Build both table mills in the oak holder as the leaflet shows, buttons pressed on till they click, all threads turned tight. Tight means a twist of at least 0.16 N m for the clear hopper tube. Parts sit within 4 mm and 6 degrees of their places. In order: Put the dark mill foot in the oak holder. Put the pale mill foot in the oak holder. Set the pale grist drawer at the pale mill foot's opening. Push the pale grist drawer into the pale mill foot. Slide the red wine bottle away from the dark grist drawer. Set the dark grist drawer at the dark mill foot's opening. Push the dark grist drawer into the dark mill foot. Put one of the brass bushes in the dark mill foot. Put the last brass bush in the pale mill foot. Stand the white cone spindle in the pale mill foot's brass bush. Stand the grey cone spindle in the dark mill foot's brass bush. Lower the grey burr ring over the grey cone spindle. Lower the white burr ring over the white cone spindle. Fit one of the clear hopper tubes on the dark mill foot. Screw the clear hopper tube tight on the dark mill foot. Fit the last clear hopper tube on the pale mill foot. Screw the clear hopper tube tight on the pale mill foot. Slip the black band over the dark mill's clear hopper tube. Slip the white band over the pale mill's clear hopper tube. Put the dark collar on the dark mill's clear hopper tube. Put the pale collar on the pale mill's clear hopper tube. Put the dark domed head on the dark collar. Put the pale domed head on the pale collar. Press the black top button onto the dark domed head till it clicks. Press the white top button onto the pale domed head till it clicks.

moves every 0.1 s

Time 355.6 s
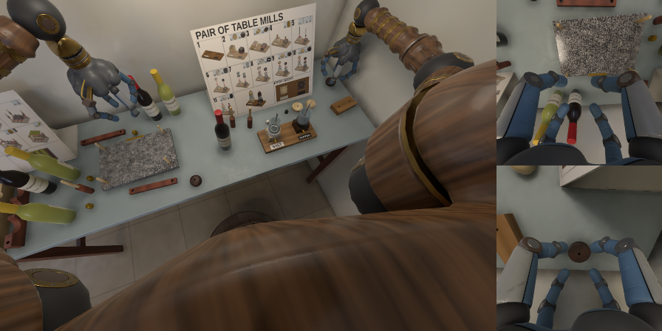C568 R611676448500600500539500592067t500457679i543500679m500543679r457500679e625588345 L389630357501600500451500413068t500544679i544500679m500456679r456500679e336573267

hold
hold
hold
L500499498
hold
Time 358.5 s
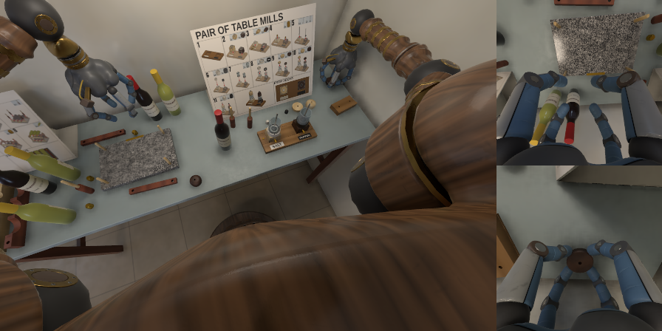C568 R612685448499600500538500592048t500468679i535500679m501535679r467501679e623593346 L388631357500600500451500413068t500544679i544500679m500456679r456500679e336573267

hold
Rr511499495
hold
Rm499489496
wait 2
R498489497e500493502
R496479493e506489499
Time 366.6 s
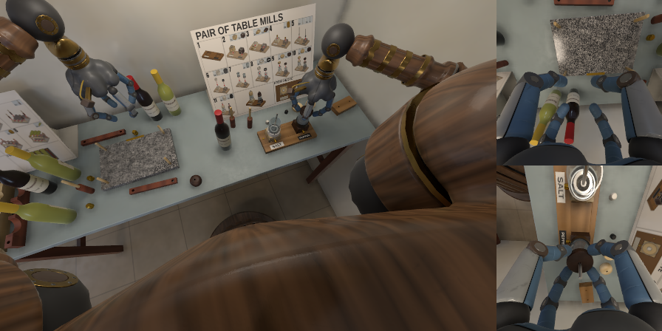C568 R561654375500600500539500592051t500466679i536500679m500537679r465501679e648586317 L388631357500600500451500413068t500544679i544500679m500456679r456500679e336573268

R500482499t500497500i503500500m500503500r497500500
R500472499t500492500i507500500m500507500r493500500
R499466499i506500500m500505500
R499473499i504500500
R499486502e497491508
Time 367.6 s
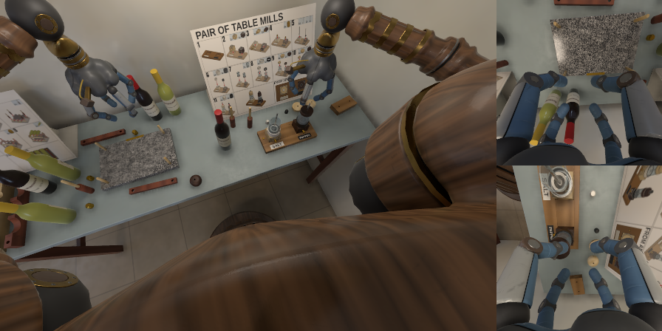C568 R558646389500600499541501591066t500458679i543500679m500543679r458501679e642581328 L388631358500600500451500413068t500544679i544500679m500456679r456500679e336573268

R499526532e485509517
R504533526e490513509
R508540521502499500500
R510542517
R508540511502499500500
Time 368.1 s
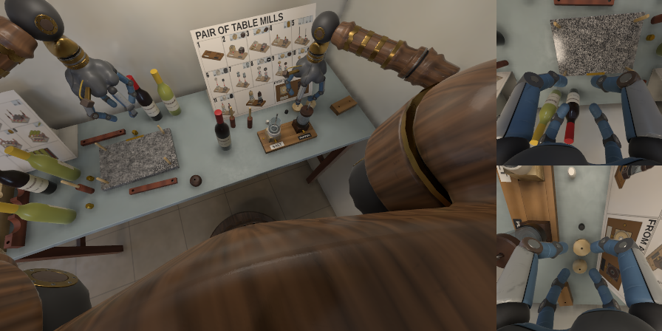C568 R561665404500600499540501592066t500458679i543500679m500543679r458501679e637589333 L388631357500600500451500413068t500544679i544500679m500456679r456500679e336573267

R505532505e495514500
R501521501501499500500
R500510499
hold
hold
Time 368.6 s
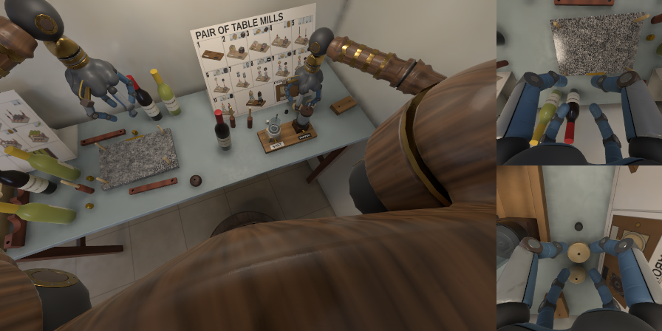C568 R562676406500600500539500592066t500458679i543500679m500543679r458501679e636594332 L388631357500600500451500413068t500544679i544500679m500456679r456500679e336573267

hold
hold
hold
hold
R500509499
R500519499
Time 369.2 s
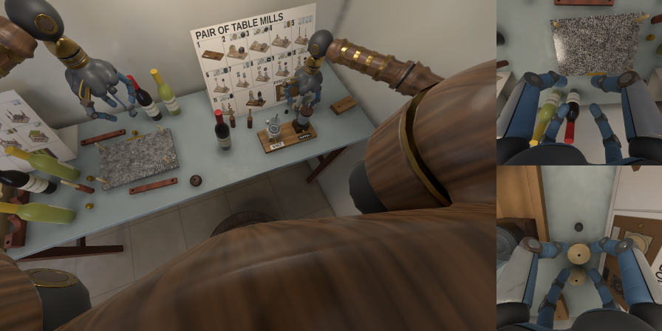C568 R562679406500600500539500592066t500458679i543500679m500543679r458501679e635595332 L388631357500600500451500413068t500544679i544500679m500456679r456500679e336573267

R500520499
R500516499501500500500
R500509498
hold
R500498499
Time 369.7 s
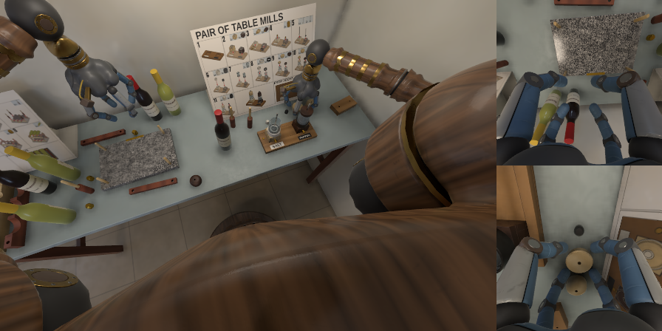C568 R562685406500600500539500592066t500458679i543500679m500543679r458501679e634599331 L388631357500600500451500413068t500544679i544500679m500456679r456500679e336573267

hold
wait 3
Rt500505500i496500500m500495500r506499500
hold
Rt500505500i496500500
Rt500505500i495500500m500495500r506500500
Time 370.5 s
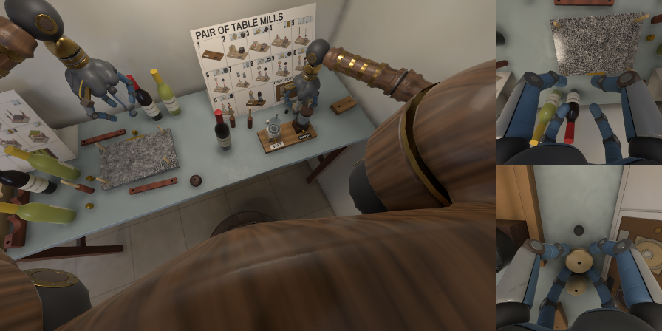C568 R562685406500600500539500592057t500462679i539500679m500538679r463500679e634599331 L388631357500600500451500413068t500544679i544500679m500456679r456500679e336573267

Rt500505500m500495500r506500500
Rt500505500i495500500m500495500r506500500
Rt500501500i495500500m500498500r501500500
Rt500503498i496500498m500496498r505500497
Rt500506497i492500496m500491496r510500495
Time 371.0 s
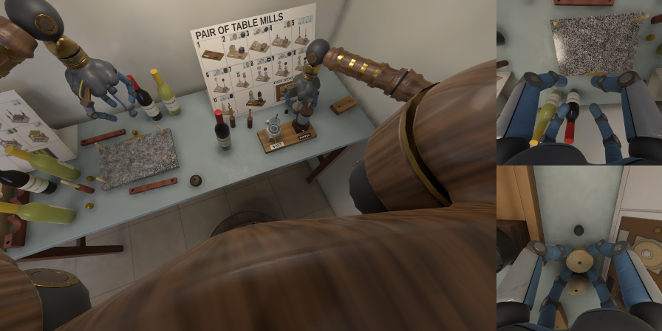C568 R562684406500600500539500592050t500466679i535500679m500535679r466500680e634599331 L388631357500600500451500413068t500544679i544500679m500456679r456500679e336573267

Rt500509496i489500495m500487495r514500494
hold
Rr512500495
Rm499489495
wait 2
R499489498
R497478497e501488505
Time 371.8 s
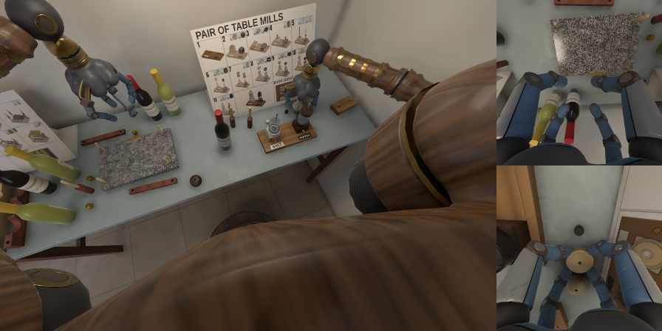C568 R562683405500600500539500592048t500467679i535500678m500534678r468500679e635598331 L388631357500600500451500413068t500544679i544500679m500456679r456500679e336573267

R492467494e501482508
R485459490500499500500e500482509
R480456485e497483511
R475457481499499500500e495483513
R473458478e493484514
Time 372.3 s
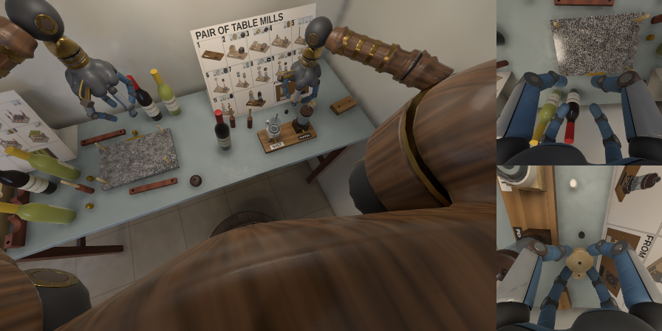C568 R554662400500600501538499593048t500467679i535500678m500534678r468499679e636588334 L388631357500600500451500413068t500544679i544500679m500456679r456500679e336573267

R473460476e492485514
R474463472e492485513
R474465467
R476467463
R477469461
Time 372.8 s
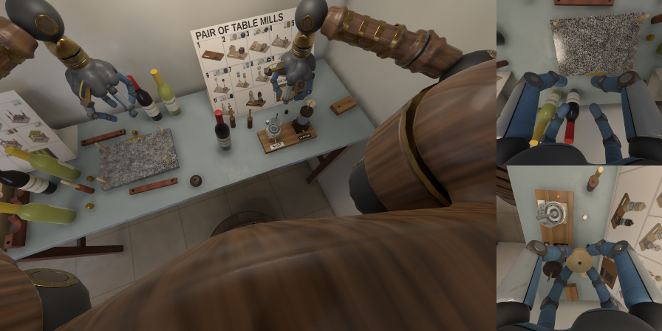C568 R541644386500600501537499593048t500467679i535500678m500534678r468499679e634581339 L388631357500600500451500413068t500544679i544500679m500456679r456500679e336573267

R478470460e491487512
R479470461499501500500e491474514
R482471466e493463513
R486474471e492469511
R491484481e494487507
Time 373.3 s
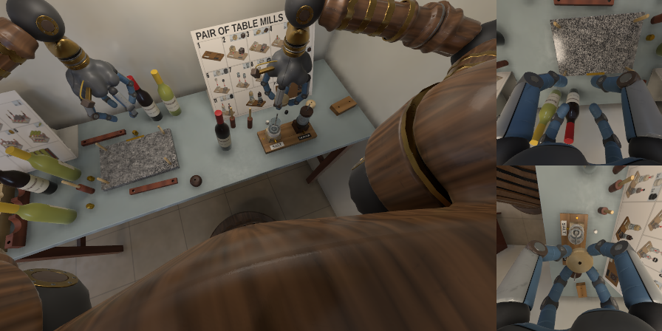C568 R529627365501600501538499592048t500467679i535500678m500534678r468499679e631567345 L388631357500600500451500413068t500544679i544500679m500456679r456500679e337573268

R496496491e496500504
R499500498499501501500e497501502
R500500499
hold
hold
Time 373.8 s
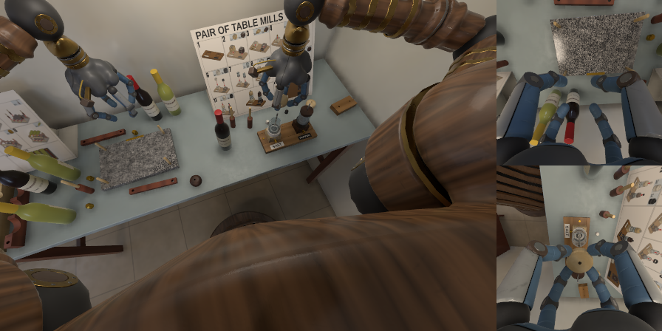C568 R528626363500600500539500592048t500467679i535500678m500534678r468499679e630566345 L388631357500600500451500413068t500544679i544500679m500456679r456500679e336573267

Rm500489496
hold
hold
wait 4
R500508499
R501518499
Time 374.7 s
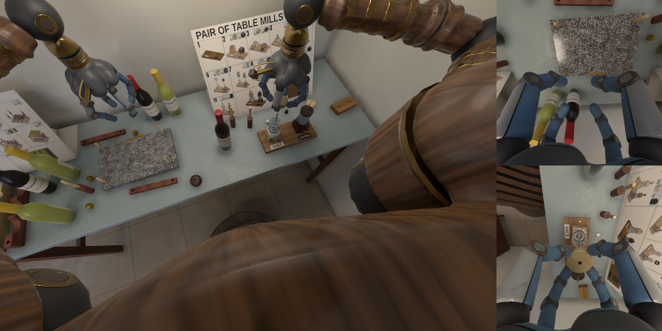C568 R528628363500600500539500592048t500467679i535500678m500534678r468500679e631567345 L389631357500600500451500413068t500544679i544500679m500456679r456500679e337573268

R501525499
R501526499i489499496
R500521499
R500513498
R500509498
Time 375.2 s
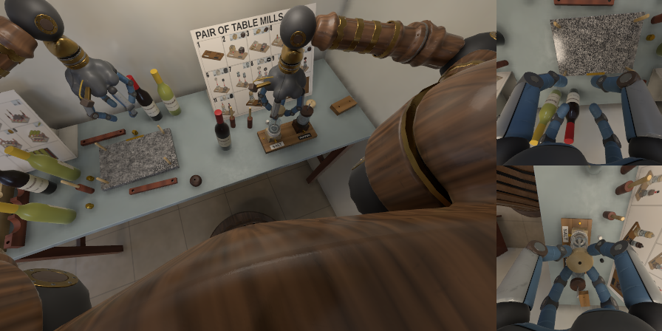C568 R528640363500600500539500592048t500467679i535499678m501534678r468500679e631575344 L388631357500600500451500413068t500544679i544500679m500456679r456500679e336573267

R500507498
R500504499
hold
hold
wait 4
R500509499e498503501
